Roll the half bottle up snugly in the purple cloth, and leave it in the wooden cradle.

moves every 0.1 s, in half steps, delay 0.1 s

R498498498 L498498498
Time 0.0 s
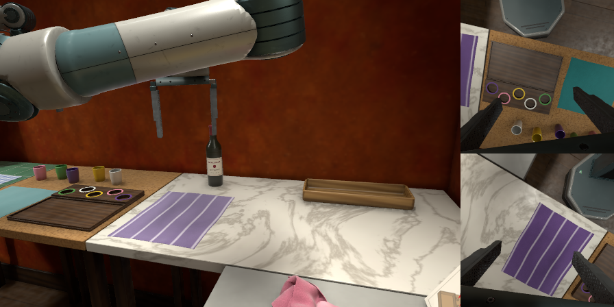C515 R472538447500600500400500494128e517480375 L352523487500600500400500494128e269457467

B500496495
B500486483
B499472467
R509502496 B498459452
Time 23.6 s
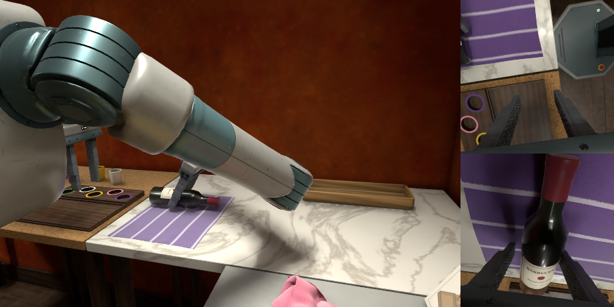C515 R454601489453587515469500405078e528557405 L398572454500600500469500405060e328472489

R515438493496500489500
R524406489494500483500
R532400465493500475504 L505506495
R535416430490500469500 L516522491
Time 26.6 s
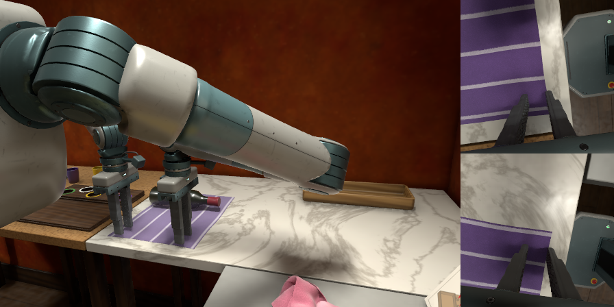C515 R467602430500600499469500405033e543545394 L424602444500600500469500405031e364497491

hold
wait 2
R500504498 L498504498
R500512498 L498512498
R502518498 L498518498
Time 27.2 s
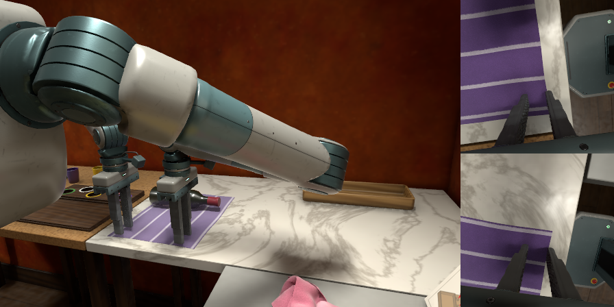C515 R467602430500600500469500405033e543545395 L424602444500600500469500405031e364497491

R500520498 L498520498
R500516498 L500516498
R498512498 L500512498
R498510498500500500497 L500510498
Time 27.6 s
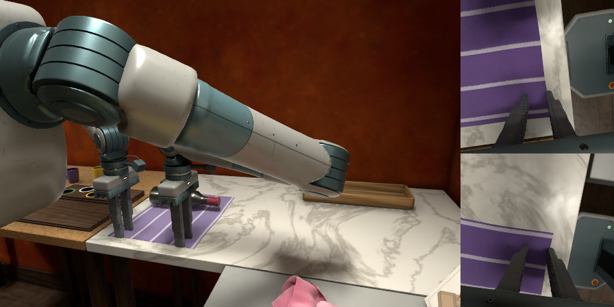C515 R468604430500600500469500405033e543546393 L424605444500600500469500405031e364499491

R498508498 L498508498
R498506500 L500506502
R501504504 L501506506
R502504508500500500490 L502504510500500500490
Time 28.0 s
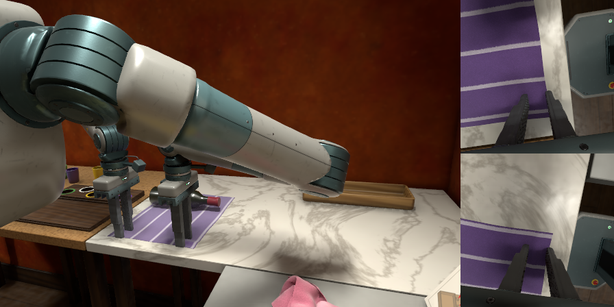C515 R468604430500600500469500405031e543546393 L424605444500600500469500405031e364499491

R502504512500500500490 L502504512500500498490
R502504512500500500490 L503504514500500500490
R503504514 L503502516502500500490
R502504512500500500495 L503504514502500500492
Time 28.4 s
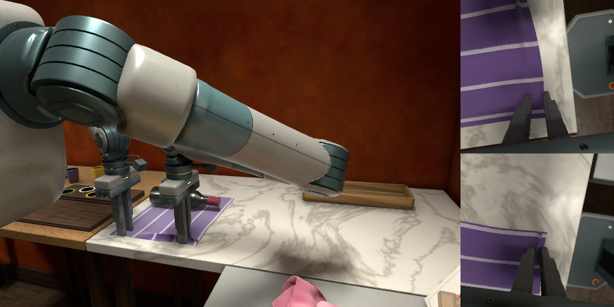C515 R468604432500600500469500405011e543545394 L424605445500600500469500405016e364499491

R504504509500500500495 L500504512502500500494
R503502505 L500502508
R501504504500500498495
R500504502
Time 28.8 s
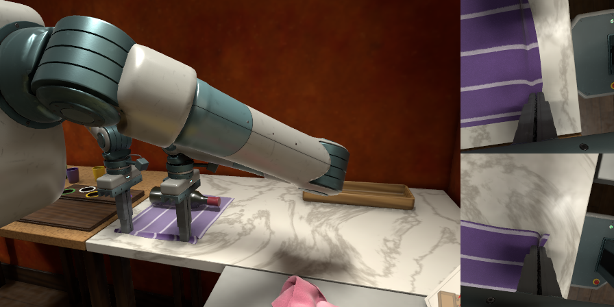C515 R468604433499600500469499405002e543545394 L425605447500600500469500405002e363499491

L496504503
hold
hold
R500490500 L496490501
R498478500 L496476501
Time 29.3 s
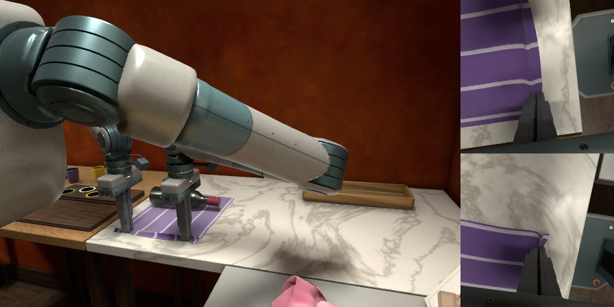C515 R468604434500600499469499405002e543545395 L425605447500600500469500405002e363499491

R498468500 L498466498
R496462499 L497462496500500500495
L497472495
R497482496
